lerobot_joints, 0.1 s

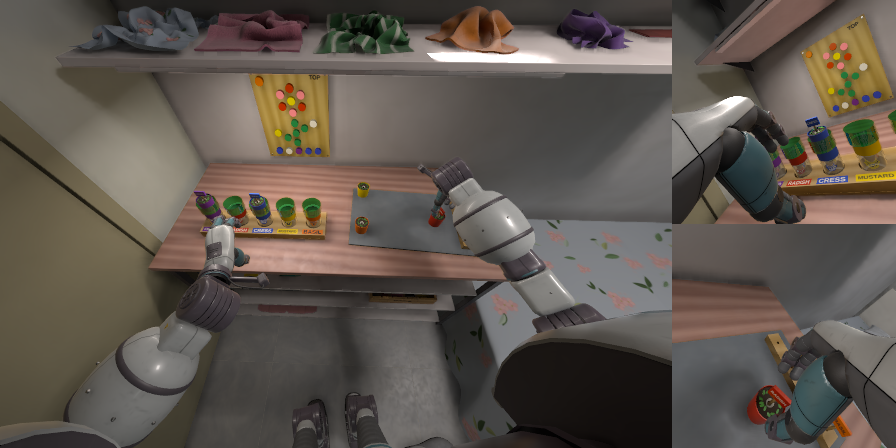R joints 24 41 -13 103 7 -98 76, 623 -499 102, 0 0 -100, 42 -91 0, 64, tips 21 16 153, 34 99 155, 9 100 154. L joints 1 42 -26 139 -27 -67 71, 514 217 193, 56 0 -83, -80 -26 -54, 80, tips 21 -8 153, 33 -107 154, 9 -108 155. Torso joints 554. Base. Head -8 53. Camera 122 -11 746, 60 -9 -80, -15 -99 0
{"right_j1.pos": 23.8, "right_j2.pos": 40.7, "right_j3.pos": -12.6, "right_j4.pos": 103.1, "right_j5.pos": 6.7, "right_j6.pos": -98.2, "right_j7.pos": 76.2, "right_grip.pos": 53, "right_thumb_x.pos": 21.4, "right_thumb_y.pos": 15.8, "right_thumb_z.pos": 153.2, "right_index_x.pos": 33.5, "right_index_y.pos": 99.5, "right_index_z.pos": 154.6, "right_middle_x.pos": 9.2, "right_middle_y.pos": 99.9, "right_middle_z.pos": 154.4, "left_j1.pos": 1.0, "left_j2.pos": 41.5, "left_j3.pos": -26.0, "left_j4.pos": 139.1, "left_j5.pos": -27.4, "left_j6.pos": -67.0, "left_j7.pos": 70.8, "left_grip.pos": 67, "left_thumb_x.pos": 21.2, "left_thumb_y.pos": -7.6, "left_thumb_z.pos": 153.4, "left_index_x.pos": 33.4, "left_index_y.pos": -107.2, "left_index_z.pos": 154.5, "left_middle_x.pos": 8.7, "left_middle_y.pos": -107.8, "left_middle_z.pos": 154.7, "t1.pos": 553.9, "forward.pos": 0.0, "left.pos": 0.0, "turn_left.pos": 0.0, "pan.pos": -8.5, "tilt.pos": 52.8}

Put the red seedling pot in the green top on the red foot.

{"right_j1.pos": 23.4, "right_j2.pos": 40.6, "right_j3.pos": -12.7, "right_j4.pos": 102.8, "right_j5.pos": 6.3, "right_j6.pos": -97.6, "right_j7.pos": 76.4, "right_grip.pos": 54, "right_thumb_x.pos": 21.5, "right_thumb_y.pos": 14.9, "right_thumb_z.pos": 153.2, "right_index_x.pos": 33.5, "right_index_y.pos": 100.2, "right_index_z.pos": 154.6, "right_middle_x.pos": 9.2, "right_middle_y.pos": 99.9, "right_middle_z.pos": 154.3, "left_j1.pos": 1.0, "left_j2.pos": 41.5, "left_j3.pos": -26.0, "left_j4.pos": 139.1, "left_j5.pos": -27.5, "left_j6.pos": -67.0, "left_j7.pos": 70.8, "left_grip.pos": 67, "left_thumb_x.pos": 21.1, "left_thumb_y.pos": -7.7, "left_thumb_z.pos": 153.4, "left_index_x.pos": 33.4, "left_index_y.pos": -107.4, "left_index_z.pos": 154.5, "left_middle_x.pos": 8.7, "left_middle_y.pos": -108.0, "left_middle_z.pos": 154.8, "t1.pos": 553.7, "forward.pos": 0.1, "left.pos": 0.0, "turn_left.pos": 0.0, "pan.pos": -8.4, "tilt.pos": 52.8}
